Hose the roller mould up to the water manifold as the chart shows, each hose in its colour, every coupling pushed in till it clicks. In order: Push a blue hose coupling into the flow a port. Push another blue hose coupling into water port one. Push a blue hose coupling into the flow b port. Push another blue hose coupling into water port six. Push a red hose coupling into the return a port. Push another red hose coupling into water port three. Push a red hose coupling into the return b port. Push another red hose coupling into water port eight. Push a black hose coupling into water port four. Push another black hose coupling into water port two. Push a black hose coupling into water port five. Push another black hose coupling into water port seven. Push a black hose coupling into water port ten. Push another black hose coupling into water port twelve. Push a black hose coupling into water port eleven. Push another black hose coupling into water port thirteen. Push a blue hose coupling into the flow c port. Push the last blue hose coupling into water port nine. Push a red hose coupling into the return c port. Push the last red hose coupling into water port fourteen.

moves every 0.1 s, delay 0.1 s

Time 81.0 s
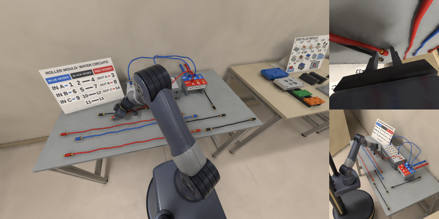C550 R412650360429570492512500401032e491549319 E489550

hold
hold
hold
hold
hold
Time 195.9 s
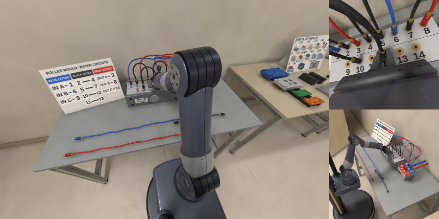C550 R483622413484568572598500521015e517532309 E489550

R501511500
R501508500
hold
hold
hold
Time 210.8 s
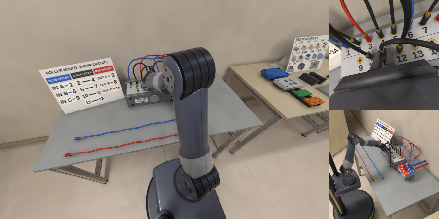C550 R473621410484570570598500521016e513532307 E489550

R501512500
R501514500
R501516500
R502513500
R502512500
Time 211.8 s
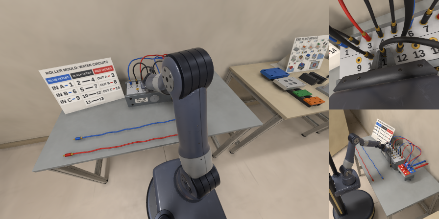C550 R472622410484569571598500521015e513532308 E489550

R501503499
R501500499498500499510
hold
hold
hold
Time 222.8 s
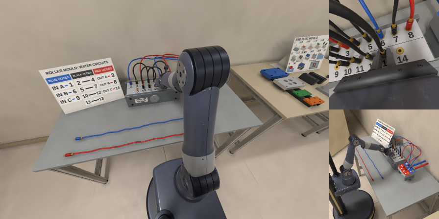C550 R494622415485569571598500521015e521531309 E489550

hold
R501503499
R501501499498500499510
R501500499
hold
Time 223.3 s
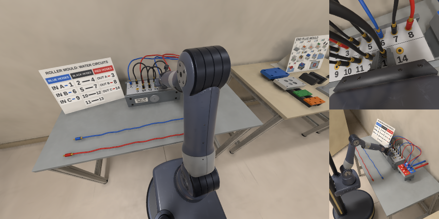C550 R494622415485570570598500521025e521531308 E489550

hold
hold
hold
R503493490
R505486480
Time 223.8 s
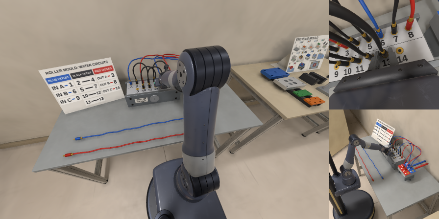C550 R494621413485570569598500521025e522530306 E489550

R506477472499499500500
R507473469496497499500
R507475472492493498500
R506480479489489497521
R504483484488487496500
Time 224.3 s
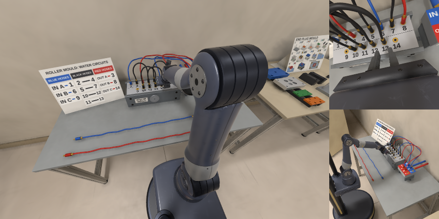C550 R497609399481577560595500531030e527524291 E489550

R503483484488486496500
R503483484487486495500
R505483484487487494500
R506484483488487493500
R508486482489487493500
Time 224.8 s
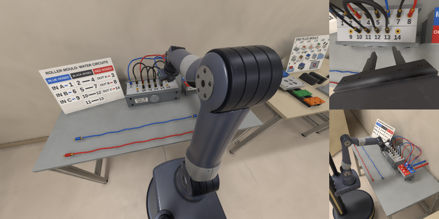C550 R499600390477591536584500554046e528524290 E489550

R510491481489487493500
R513496481489487492500
R515500482490487491500
R515504483490487491500
R516508484491487490500
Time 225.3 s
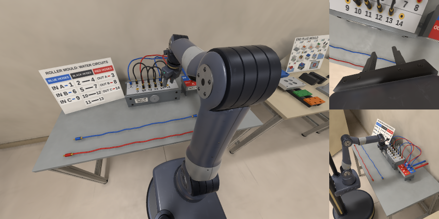C550 R506598381486598513568500573046e528524291 E489550

R516510486492488490500
R515511487492488489500
R515513488492487489500
R516514489493487489500
R516514489493487488500
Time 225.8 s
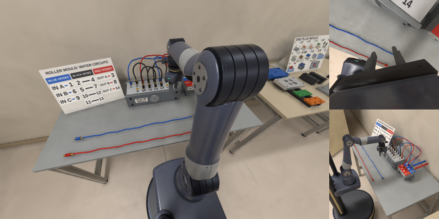C550 R514605374505600497549500587046e527525295 E489550

R515514489494487488500
R515515490495487488500
R515516490495487488500
R514516490496487487500
R514516490497487487500
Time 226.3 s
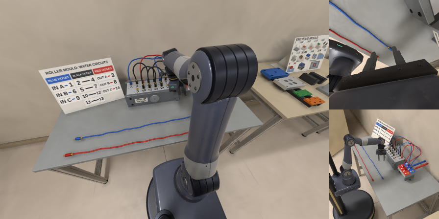C550 R522613368529595492526500597046e525526297 E489550

R514515490498487487500
R514516491498487487500
R513517491498487487500
R512518491499487487500
R512519492500487487500
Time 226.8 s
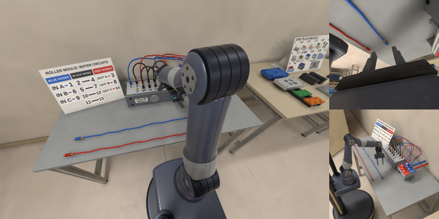C550 R529623364553585499502500600046e522527298 E489550

R511519493501487487500
R510519493501487488500
R508519494501489490500
R506518495501492492500
R505515496501495495500
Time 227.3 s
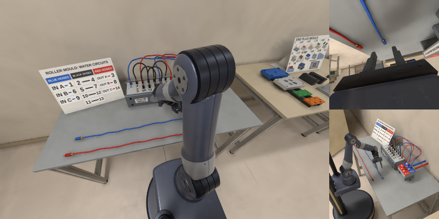C550 R534633361568572513481501598046e518529301 E489550

R504511497501498498500
R503506499
R502502499
hold
R500500500
R500500500
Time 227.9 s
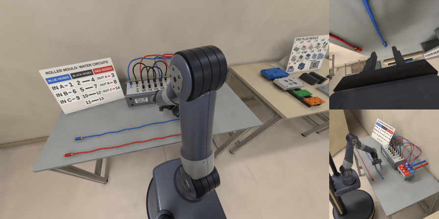C550 R535637360569571515479500598046e517529303 E489550

hold
R502500500500500500484
R509503501
R517507503500499500500
R526511505
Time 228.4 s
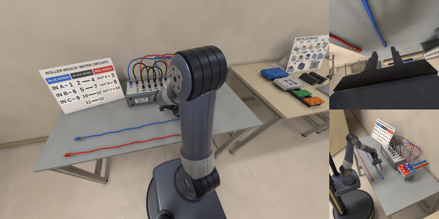C550 R538638361569571515479500598031e518530304 E489550

R531514506500498500500
R529518506
R523521505500498500500
R514519503
R507515501
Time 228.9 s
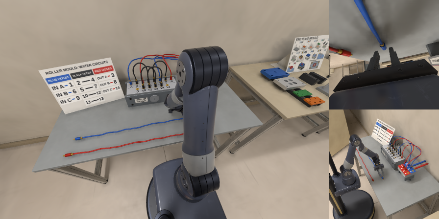C550 R551647364569571517476501597030e522533313 E489550

R502510500
R501506499
hold
hold
hold
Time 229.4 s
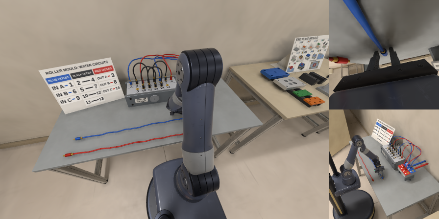C550 R553651364569570517476500597030e521535315 E489550

R501501500500500501470
hold
hold
R500501501500500500500
hold
hold
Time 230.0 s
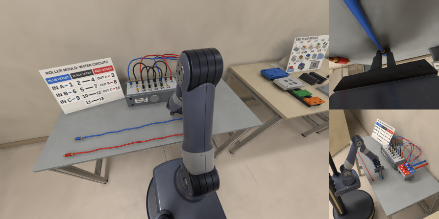C550 R552651364569571517476500597015e521535315 E489550

R501490500500500501500
R501478500499502502500
R501470500499507506500
R501468501498511510500
R502468502498512512500
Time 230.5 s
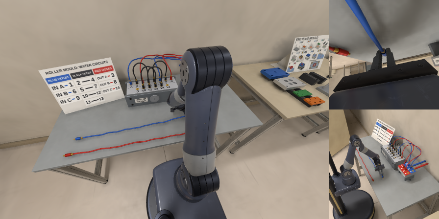C550 R553641364565575512483500598015e525529305 E489550

R503469504499513513500
R504471507500514513500
R505472510500514514500
R507474512500514513500
R508475514501514513500
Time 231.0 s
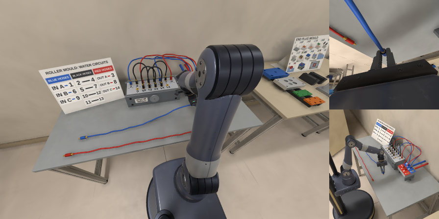C550 R554625368545589497507500600015e531527299 E489550

R509478517502513513500
R510479520503513513500
R511482521504514512500
R511485522504514512500
R512487523505513512500
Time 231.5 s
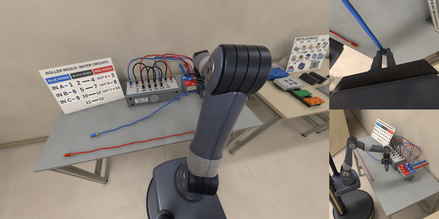C550 R559614378520598493533500594015e537529304 E489550

R513488524506513512500
R512488524507514512500
R512488525507514512500
R512488525507514511500
R512488525508513511500
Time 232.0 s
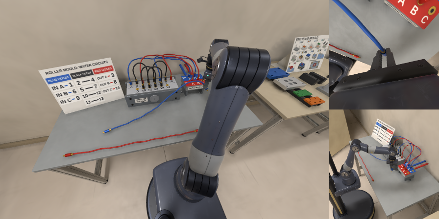C550 R566607392497600502556500583015e545533312 E489550

R512489524509513511500
R511489525510514510500
R510490526510514509500
R509491526510513509500
R508492527511513508500
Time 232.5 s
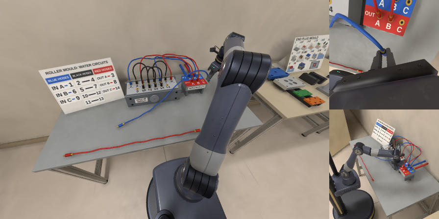C550 R571601406481596521575500566015e552537316 E489550

R507493528511514508500
R504494529512514507500
R503496529512514507500
R500499528513514506500
R499501529513513505500
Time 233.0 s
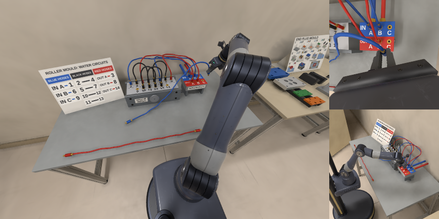C550 R574599422477586546589500545015e554540318 E489550

R496502529513513505500
R494506529513513504500
R492513534511511503500
R491520537508508502500
R493526530
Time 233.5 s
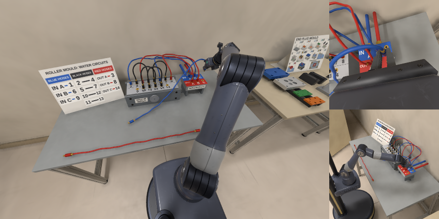C550 R572603440483572567597500524015e553544325 E489550

R496526517502501500500
R498521507
R499513501
R499506499
R500503499
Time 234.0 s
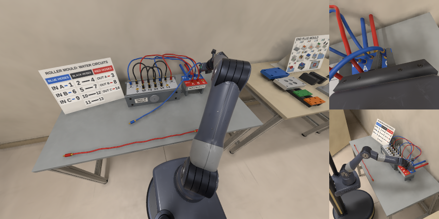C550 R570614447485570570598500521015e553548330 E489550

hold
hold
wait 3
R499498499
hold
R499499499
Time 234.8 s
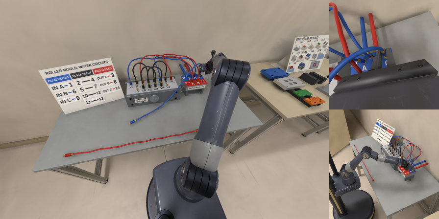C550 R570615447485570570598500521015e553548330 E489550

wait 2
R500503498
R500507498
R500507498
R500505499
R500504499
